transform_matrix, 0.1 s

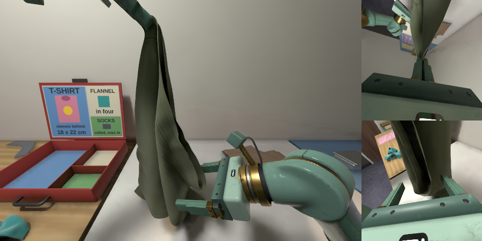R 436 -25 225, 37 79 -49, 91 -42 1, 94. L 501 63 556, 13 -75 -65, 99 17 0, 4. Base. Head 0 24. Camera 222 0 487, 91 0 -41, 0 -100 0
right matrix: 0.203 0.907 0.369 0.436 0.448 -0.421 0.789 -0.025 0.871 0.005 -0.492 0.225; gripper: 0.094
left matrix: -0.110 0.986 0.128 0.501 0.639 0.169 -0.750 0.063 -0.761 0.000 -0.648 0.556; gripper: 0.004
base: 0.000 0.000 0.000
head: 0.000 0.422

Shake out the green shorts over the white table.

right matrix: 0.206 0.905 0.372 0.437 0.447 -0.425 0.787 -0.023 0.870 0.004 -0.492 0.223
left matrix: -0.109 0.986 0.128 0.501 0.637 0.169 -0.752 0.063 -0.763 0.000 -0.647 0.556; gripper: 0.005
